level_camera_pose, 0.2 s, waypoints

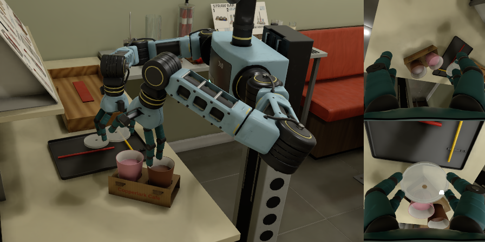R -182 618 1087, 0 100 0, 81 0 58, 76, tips 20 -46 131, 19 47 131, -19 48 131, -19 -48 131. L -89 498 825, -28 94 20, -76 -34 55, 112, tips 19 65 131, 19 -66 132, -19 -66 131, -19 66 131. Base. Camera 769, 2 47 88, 100 -5 0
R454655522500600500581500558076t500500500i500500500m500500500r500500500 L478624456472594520424466555112t500500500i500500500m500500500r500500500 B500500500

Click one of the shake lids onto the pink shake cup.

R466651502500600500576500565062t499515500i500479499m500476499r500521500 Lm500500501r500500501
